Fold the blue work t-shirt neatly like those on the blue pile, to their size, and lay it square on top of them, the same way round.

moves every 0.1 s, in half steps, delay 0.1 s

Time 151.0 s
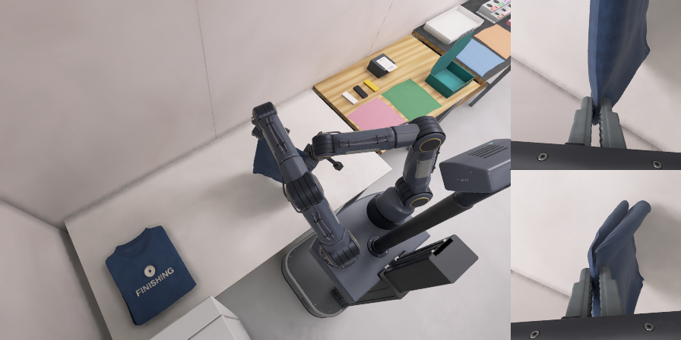C562 R565747395505594535448532421008e639678379 L517748426505594534448532421007e543688333

R490496519510480497500 L471496484511480499500
R489496517511480499500 L473494483511480499500
R487496518511480499500 L473496483511478499500
R485496519511478499500 L471496484511478499500
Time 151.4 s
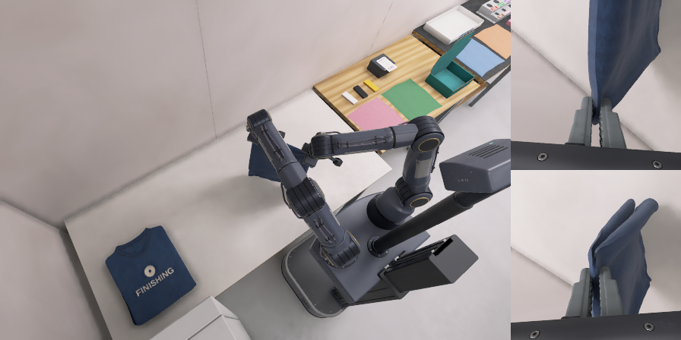C562 R562747399501591542461539417008e638679379 L511747423502591542461539417007e543686327

R483498520511478499500 L470498482511480499500
R482498518511480499500 L470496482511480499500
R480498517512480501500 L470496482509480500500
R477496517512480501500 L469496480509480500500
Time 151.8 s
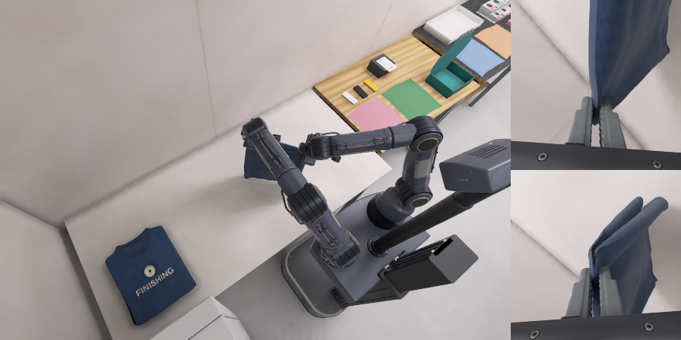C562 R558747403496588548474546415008e638679379 L504747419496587549474546415007e544685322

R476498515510480502500 L468498478509480500500
R473498514510480502500 L468498478512480501500
R473498512510480502500 L466496477510480502500
R468496512510480502500 L465496476510480502500
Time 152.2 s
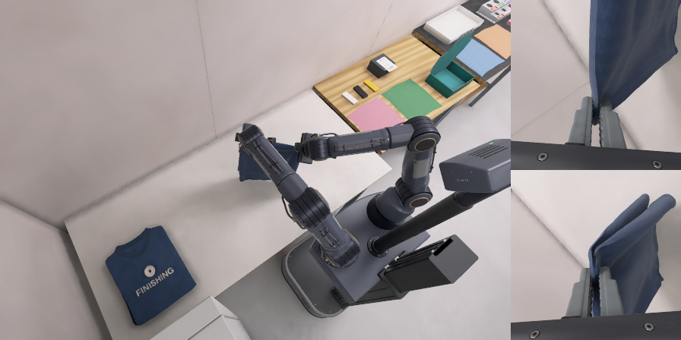C562 R552747407488584553486552416008e636680380 L497747415489584554486552416007e544684318

R468496512510480502500 L466496477510480502500
R467498510510480502500 L467498476510480502500
R466498509508482503500 L467498476508480503500
R466498509508482503500 L466496477508482503500
